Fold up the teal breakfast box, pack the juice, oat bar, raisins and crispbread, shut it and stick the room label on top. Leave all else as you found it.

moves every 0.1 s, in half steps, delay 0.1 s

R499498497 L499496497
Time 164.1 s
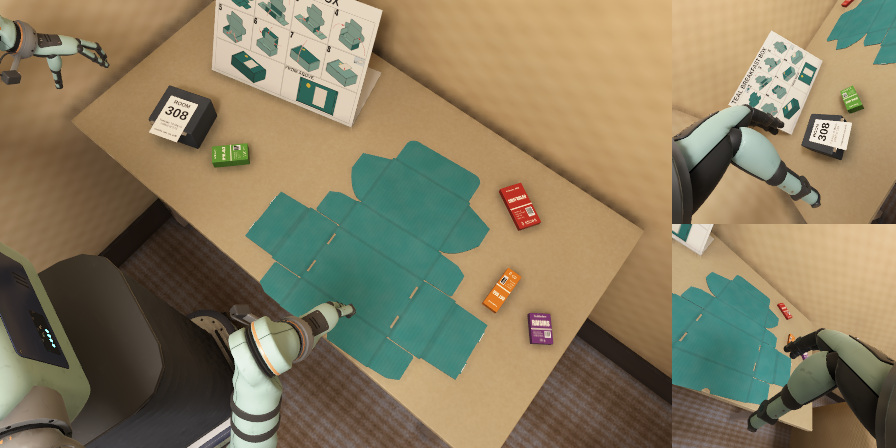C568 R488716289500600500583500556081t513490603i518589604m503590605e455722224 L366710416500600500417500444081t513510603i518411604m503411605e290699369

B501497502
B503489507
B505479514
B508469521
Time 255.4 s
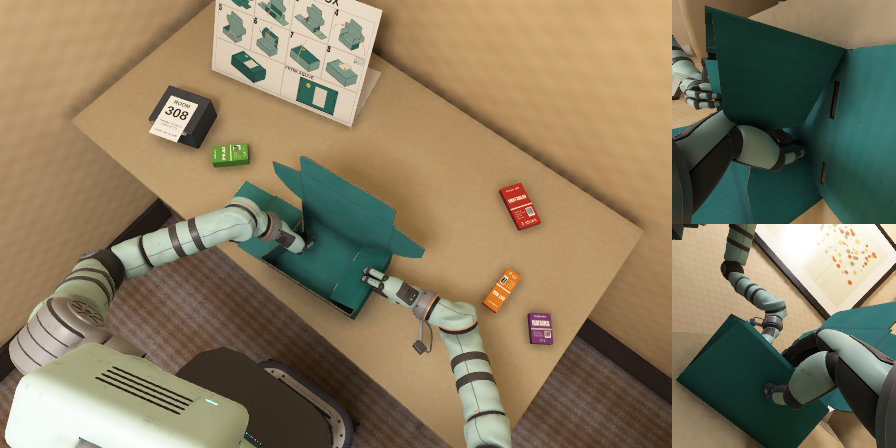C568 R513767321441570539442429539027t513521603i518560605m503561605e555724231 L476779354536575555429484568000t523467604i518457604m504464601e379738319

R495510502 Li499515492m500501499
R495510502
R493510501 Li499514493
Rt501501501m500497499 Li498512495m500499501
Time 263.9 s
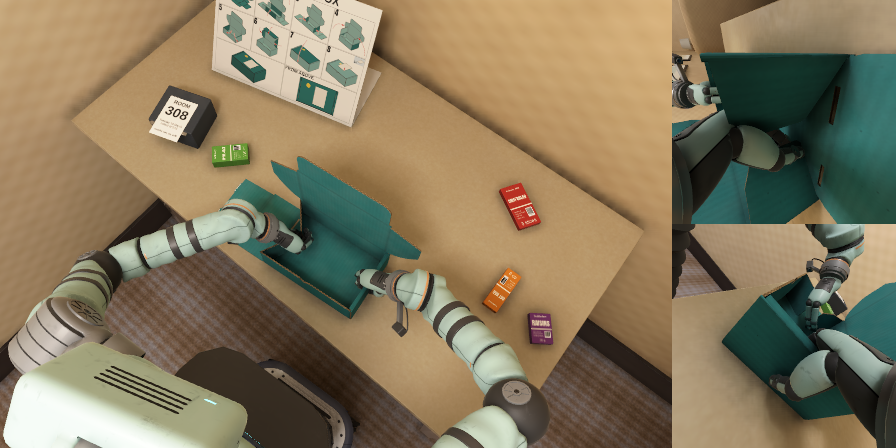C568 R512778321495600503417494555004t513533603i517550605m504550604e559693254 L475779354535574557427484566000t522467604i516457604m504464602e378738318

R508526493496500494500t500508497i500491497
R507522495t501509497m500495499
hold
Rt501509497
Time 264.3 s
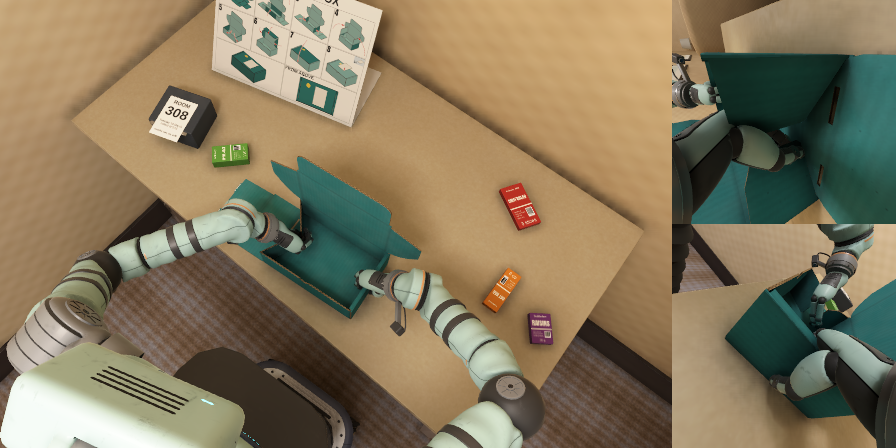C568 R512780321498600502417497555004t513533603i518550605m504551605e558693256 L475779354535574557427484566000t522467604i516457604m504464602e378738318

R508516493
Ri500492497
Rt501508497
hold
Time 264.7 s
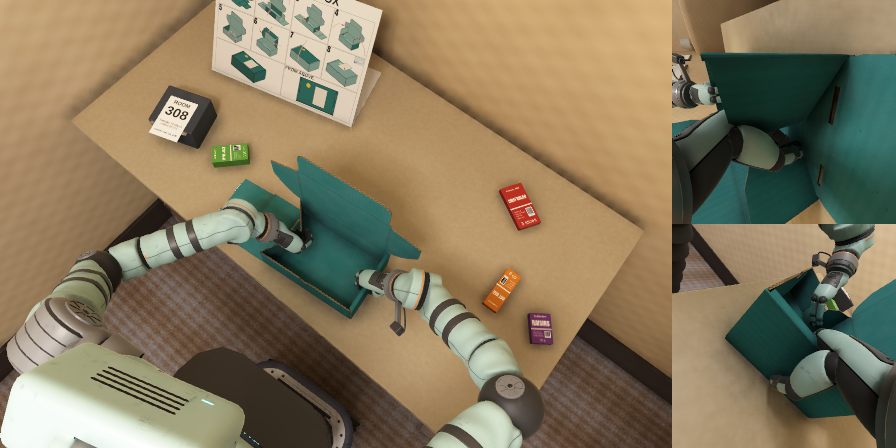C568 R512780321498600502417498555004t513534603i518550605m504551605e558693256 L475779354535574557427484566000t522467604i516457604m504464602e378738318

R506516492t501507498i499493498m500496499
R504518491t501506498
R503520490499502502500t500505499m500497499
R502522492t500505499i500494499
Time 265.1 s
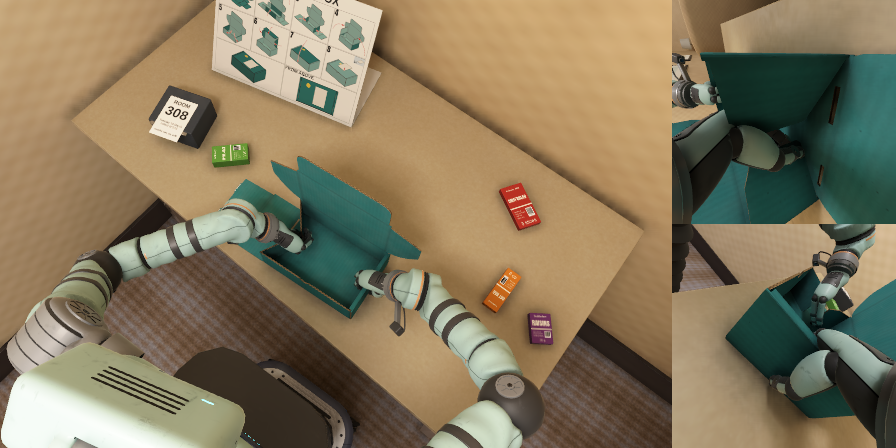C568 R512780321498600502417498555005t513533603i518550605m503551605e558693256 L475779354535574557427484566000t522467604i516457604m504464602e378738318

Rt501504499
R504522491t501505498
Ri500495498
hold
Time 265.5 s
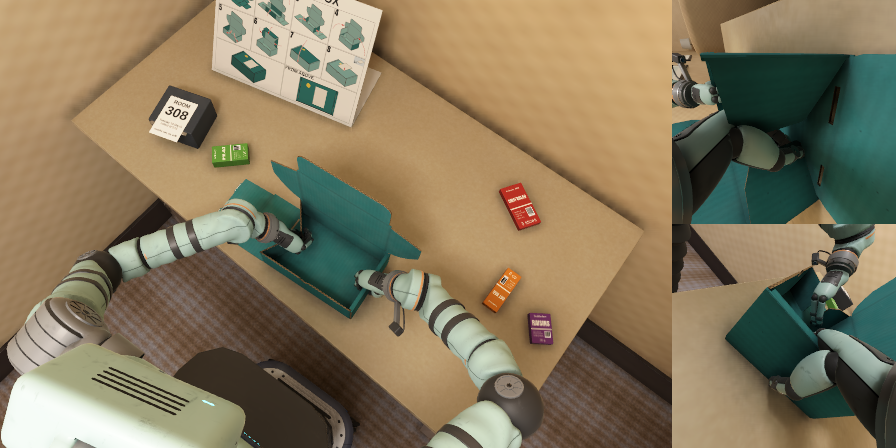C568 R512780321498600502417497556005t513532603i518550605m503550605e557693256 L475779354535574557427484566000t522467604i516457604m504464602e378738318

Ri499496498
hold
Rt501505499m500498499
R504518493t501511496i500492497m500496498 L501502498501502498500t496491497i500509496
R502510492501500503500t503521491i500485494m500492497 L496500498497502501500t500499500i500501500m500501500
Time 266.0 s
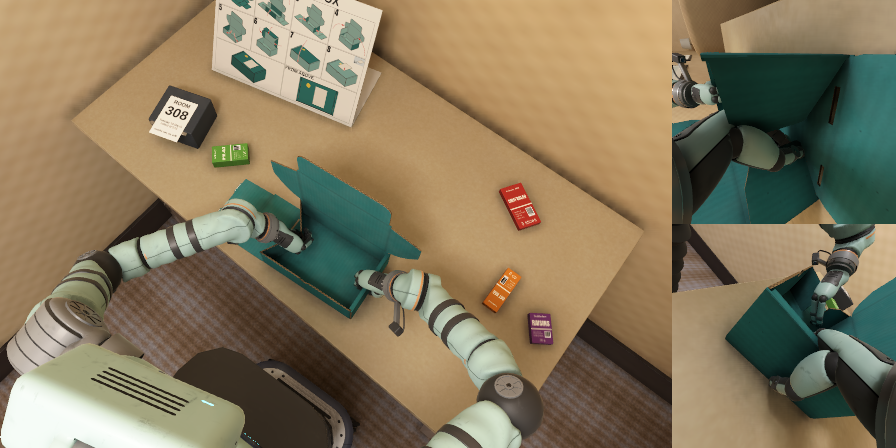C568 R512780321498600502417498556006t513532603i517550605m503550605e557693256 L475779354535574557427484566000t522467604i516457604m504464602e378738318

R501502494502500505500t504526486i499481491m501490495 L494498499494500504500t500501500i500499500m500499500
R498496495505500509500 L489496499492500503500t500502500i500499500m500498500
R498492495508500511500t504527486 L484494501492502503500t500502500i500498500m500497500
R496492496509500513500t504528485i497483492m500491496 L481492502494502504500t499503500i500498500m500497500e493492505
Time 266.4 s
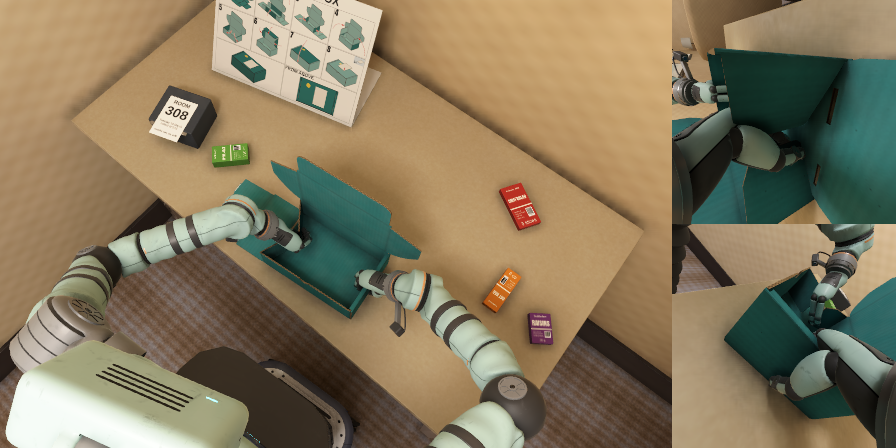C568 R512780321495600503417495556004t513532603i519548604m504549604e558694255 L474780355533578553427486567000t522468604i516456605m504463602e377737320

R495492497509500513500m500492497 L481492502496500503500t496509500i500491500m500488501
L483494503497500501500t493516500i501486501m500481503
Ri495486493m500494497 L486492506t491523499i501482501m500479503
L488486505499500502500t491527497i501481500m500480502
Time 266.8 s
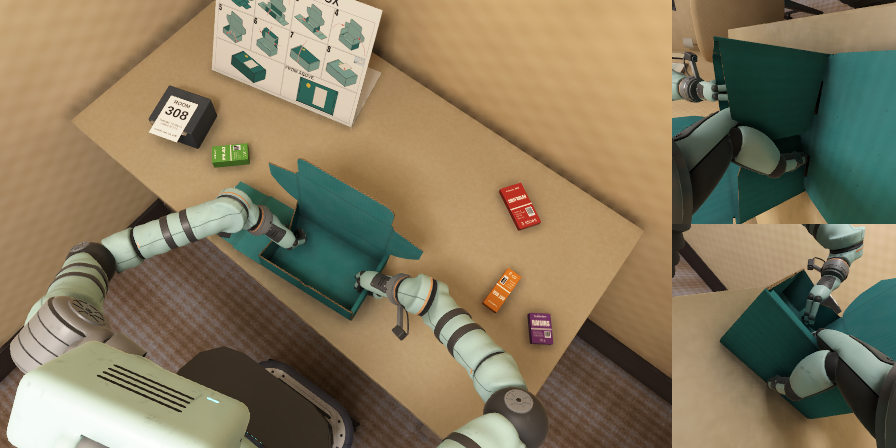C568 R511779321490599507418488556004t514530604i522545604m504547604e560698251 L470778355531581549428487568014t519476604i516448605m504452603e375735321

L486462497494494499500t493525496i501481499m500484500
L474422485482478491500t495518496i502484499m500488500
Rt504530484m500492496 L468406480471466486500t501499501i501495500
L468424488461462483500t503491503i500501500
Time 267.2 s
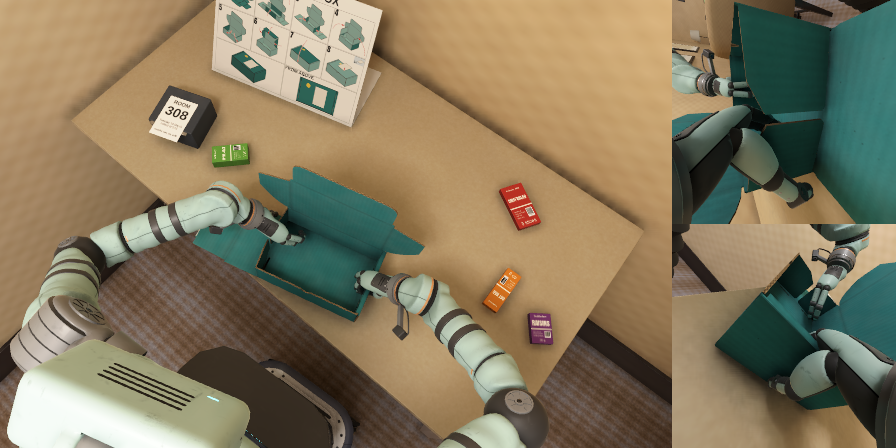C568 R511779321489599508418486556003t513531604i524545604m504549605e560698251 L466769355529584546422493563065t509505601i517425605m504430605e369731323

R503498495 L473450500455458482500t504489503e471492486
R512498493 L478468509453458481500t502493501i500502500
R521498488 L479480512453458481500
R530498484t506530483i493486492 L479488514454458480500
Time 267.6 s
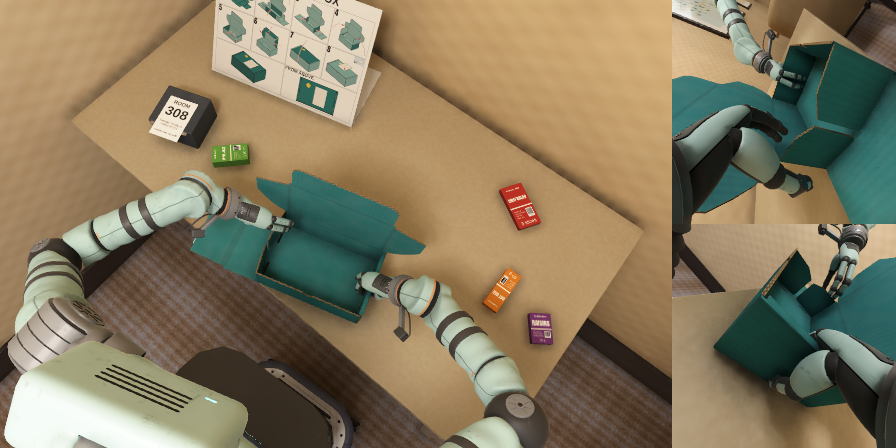C568 R512779320488599508418486556003t513531604i524545604m505549605e560699249 L459757354529592527408519534057t512496604i518426605m504427605e361728320

R539498479 L479492514456458480500
R545496477 L479496516458456481500
R547498477t507529484i500484493 L478500518461454480500
R547498477500502500500 L477504520464452478500e494526454
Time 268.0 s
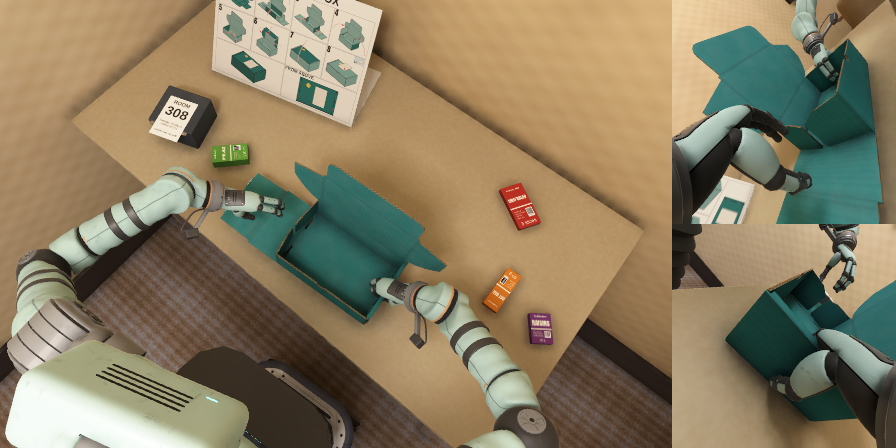C568 R521779316488599508418486556003t513532603i514548604m504548604e563699244 L455756357538593505408538492056t513495604i518426605m504427605e357729315

R542498478 L476510522470450479500e500534446
R534498481i499481491m499495497 L475516523474446480500e507538441
R527498486 L476522526478442480500e520546432
R519498489 L477526529484440483500e539556421
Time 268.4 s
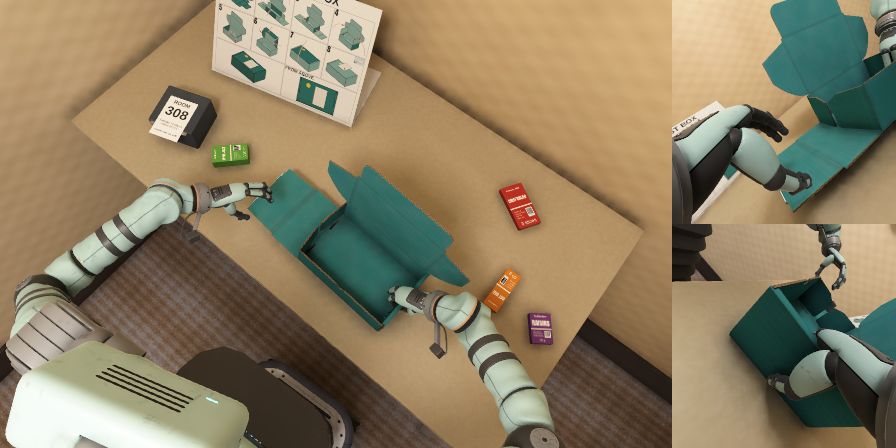C568 R530779312489599508419486556003t515532603i519548605m504548604e566699238 L450758362552586499426544449056t513495604i518427605m504427605e356735303

R512498493 L476528531487440485500e565562414
L476528531487438485500
L480524522490450488500
L491512509496474496500
